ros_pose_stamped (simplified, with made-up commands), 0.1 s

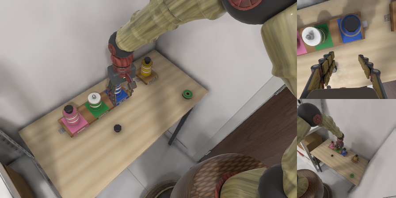R 559 212 115, 0 1 -100, 19 -98 -1, 68. Base. Camera 113 351 793, 48 -30 -82, -37 -92 12
pose: {position: {x: 0.5590, y: 0.2118, z: 0.1147}, orientation: {x: -0.996, y: -0.094, z: -0.001, w: 0.003}}
gripper: {position: 0.0680}
base: {forward: 0.0000, left: 0.0000, turn_left: 0.000}

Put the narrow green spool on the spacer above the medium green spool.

pose: {position: {x: 0.5556, y: 0.1543, z: 0.1111}, orientation: {x: -0.996, y: -0.094, z: 0.002, w: -0.001}}
gripper: {position: 0.0685}
base: {forward: 0.0001, left: 0.0001, turn_left: 0.000}
